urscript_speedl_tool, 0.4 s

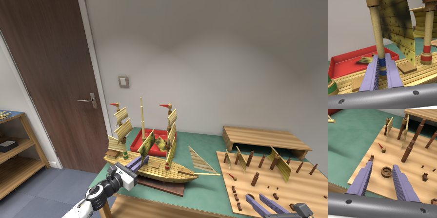R 378 544 318, -2 51 86, 100 -3 4, 47. L -98 491 492, 56 9 83, 83 0 -56, 15. Base. Camera 623, 0 40 92, 100 0 0

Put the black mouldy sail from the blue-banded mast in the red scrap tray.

speedl(in_tool([0.066, -0.220, -0.015, -0.03, -0.09, 0.06]), a=5) # right
rq_move(162) # right
speedl(in_tool([0.000, 0.000, 0.000, 0.00, 0.00, 0.00]), a=5) # left
rq_move(255) # left
set_base([0.000, 0.000, 0.000])
